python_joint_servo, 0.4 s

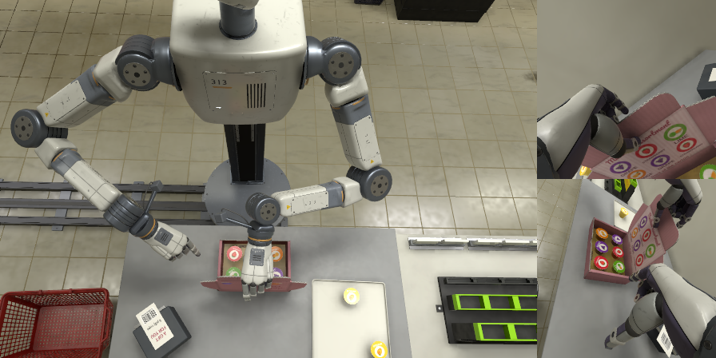R joints 22 62 -45 122 67 -51 -15, 411 -193 963, 0 0 -100, 50 87 0, 72, tips 15 -12 123, 15 106 124, 6 44 75, -10 40 66, -21 39 60. L joints 40 24 -67 114 -8 -79 65, 543 7 1026, 39 -5 -92, -91 13 -40, 28, tips 15 -17 124, 15 -76 126, 6 -43 74, -10 -40 66, -21 -39 60. Torso joints 835. Base. Camera 635 17 1987, -38 5 -92, 4 100 4
right.servo_j([0.382, 1.086, -0.789, 2.127, 1.162, -0.897, -0.262])
right.gripper.move(0.072)
right.move_thumb(0.015, -0.012, 0.123)
right.move_index(0.015, 0.106, 0.124)
right.move_middle(0.006, 0.044, 0.075)
right.move_ring(-0.010, 0.040, 0.066)
right.move_little(-0.021, 0.039, 0.060)
left.servo_j([0.693, 0.410, -1.175, 1.996, -0.139, -1.379, 1.136])
left.gripper.move(0.028)
left.move_thumb(0.015, -0.017, 0.124)
left.move_index(0.015, -0.076, 0.126)
left.move_middle(0.006, -0.043, 0.074)
left.move_ring(-0.010, -0.040, 0.066)
left.move_little(-0.021, -0.039, 0.060)
torso.move(0.835)
base.move(0.000, 0.000, 0.000)

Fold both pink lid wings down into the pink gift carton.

right.servo_j([0.386, 1.083, -0.789, 2.125, 1.163, -0.902, -0.262])
right.move_index(0.016, 0.106, 0.124)
right.move_middle(0.006, 0.043, 0.075)
right.move_ring(-0.010, 0.040, 0.067)
left.servo_j([0.503, 0.485, -1.360, 1.960, -1.021, -1.216, 1.559])
left.move_index(0.016, -0.077, 0.126)
